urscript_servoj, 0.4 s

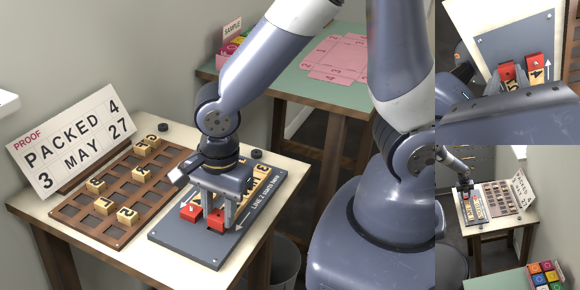R joints -28 26 117 0 36 -61, 336 149 43, 0 0 -100, 100 -1 0, 33. Torso joints 459. Base. Camera 37 655 607, 42 -71 -57, -86 -50 -1
servoj([-0.4950, 0.4608, 2.0398, -0.0014, 0.6356, -1.0676])
rq_move(177)
set_torso([0.459])
set_base([0.000, 0.000, 0.0000])

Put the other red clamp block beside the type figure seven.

servoj([-0.4938, 0.4839, 2.0412, -0.0019, 0.6108, -1.0685])
rq_move(198)
set_base([0.000, 0.000, 0.0003])
